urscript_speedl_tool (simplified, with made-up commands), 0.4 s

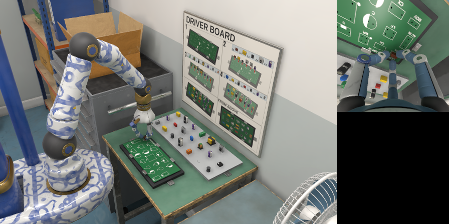R -107 843 1099, 0 100 0, -53 0 85, 18, tips 0 -17 146, 15 8 147, -15 8 147. Base. Camera 879, 0 55 84, 100 1 0

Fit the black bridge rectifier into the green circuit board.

speedl(in_tool([-0.099, -0.165, -0.025, 0.00, 0.00, 0.75]), a=5)
rq_move(198)
set_thumb([0.000, -0.014, 0.001])
set_index([0.014, 0.010, 0.000])
set_middle([-0.013, 0.007, 0.000])
set_base([0.000, 0.000, 0.000])
